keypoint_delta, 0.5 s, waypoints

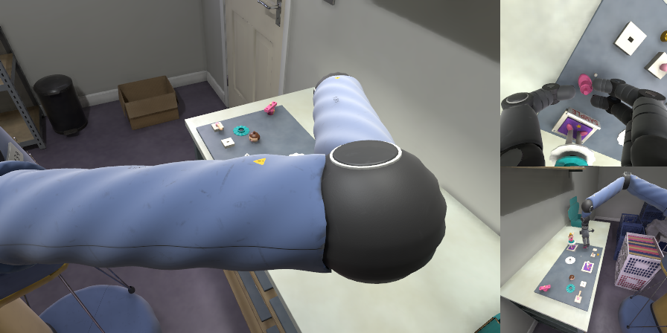R 193 717 586, 0 100 1, -81 -1 58, 24, tips 0 -24 158, 15 22 160, -15 23 160. Camera 764, 1 69 72, 100 -1 0

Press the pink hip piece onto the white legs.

R501515500489500506506499494t500505500i500496499m500496499
